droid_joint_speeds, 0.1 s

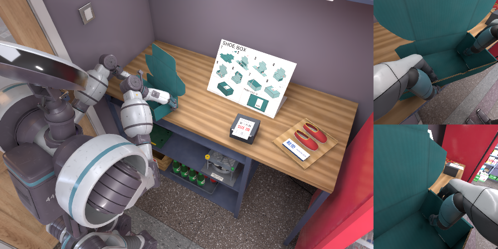R joints 38 -16 -44 92 -45 -116 104, 629 153 910, 34 5 -94, 29 -95 6, 39, tips 23 33 152, 29 95 154, 6 89 153. L joints 28 31 8 101 59 -101 5, 581 353 890, -41 -36 -84, -91 27 33, 0, tips 23 -48 152, 29 -65 151, 6 -69 152. Torso joints 524. Base. Camera -82 -587 1953, 49 42 -77, 60 -80 -6

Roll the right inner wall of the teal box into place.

[0.02, 0.16, -0.11, 0.08, 0.19, 0.04, 0.08, 0.93, -0.007, 0.040, -0.007, 0.000, -0.055, -0.011, 0.000, -0.038, -0.003, 0.01, 0.00, 0.00, 0.00, 0.00, 0.00, 0.00, 1.00, 0.000, 0.000, 0.000, 0.000, 0.000, 0.000, 0.000, 0.000, 0.000, -0.001, 0.000, 0.000, 0.00]
